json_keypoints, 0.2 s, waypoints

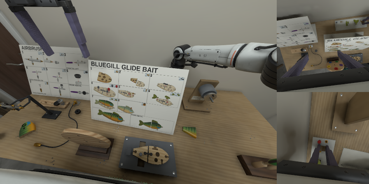R 607 -139 20, 3 0 -100, -100 2 -4, 23. L 440 295 323, 0 0 -100, 0 -100 0, 128. Base. Head 7 46. Camera 150 10 458, 69 8 -72, 12 -99 0
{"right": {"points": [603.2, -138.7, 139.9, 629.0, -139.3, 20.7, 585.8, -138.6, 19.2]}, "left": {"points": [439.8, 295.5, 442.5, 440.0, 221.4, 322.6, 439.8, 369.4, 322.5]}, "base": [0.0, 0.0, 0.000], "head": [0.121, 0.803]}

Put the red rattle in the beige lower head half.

{"right": {"points": [594.5, -139.1, 139.9, 608.4, -139.1, 20.2, 588.3, -138.7, 19.6]}, "left": {"points": [439.5, 295.3, 442.6, 439.6, 221.2, 322.7, 439.5, 369.2, 322.6]}, "base": [0.1, 0.1, 0.001], "head": [0.119, 0.804]}
